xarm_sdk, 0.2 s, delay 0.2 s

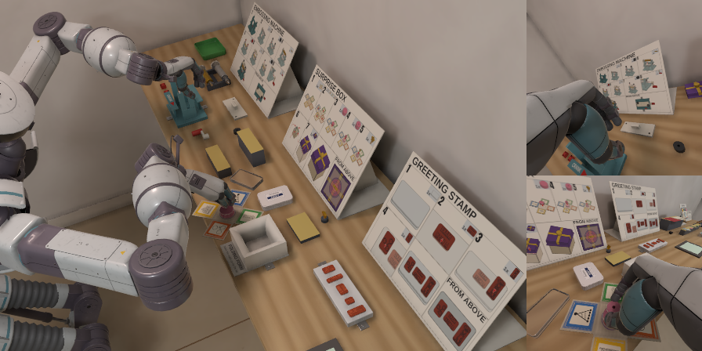R 666 -151 908, 34 24 -91, 58 -82 0, 11, tips 21 35 153, 24 78 154, 9 56 78. L 740 296 1042, 31 14 -94, -71 -62 -33, 29, tips 20 -28 153, 33 -76 155, 10 -78 156. Camera 441 -1375 2011, 21 74 -64, 92 -38 -12
right.set_servo_cartesian([665.6, -151.1, 908.0, 179.8, -24.9, 35.5])
right.set_gripper_position(77)
right.move_thumb(21.4, 35.4, 152.9)
right.move_index(24.0, 77.7, 154.5)
right.move_middle(8.7, 55.5, 78.5)
left.set_servo_cartesian([739.9, 295.5, 1041.8, -160.5, -5.1, -51.0])
left.set_gripper_position(206)
left.move_thumb(19.7, -27.6, 153.1)
left.move_index(33.4, -76.0, 154.7)
left.move_middle(9.6, -77.6, 155.6)

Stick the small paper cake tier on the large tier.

right.set_servo_cartesian([665.0, -150.9, 899.7, 179.8, -24.9, 35.5])
right.set_gripper_position(0)
right.move_thumb(23.8, 47.3, 149.9)
right.move_index(25.5, 66.6, 151.4)
right.move_middle(8.7, 55.6, 78.4)
left.set_servo_cartesian([739.8, 295.5, 1042.1, -160.5, -5.1, -51.0])
left.set_gripper_position(205)
left.move_thumb(20.2, -27.5, 153.1)
left.move_index(33.4, -76.2, 154.8)
left.move_middle(9.6, -77.7, 155.7)
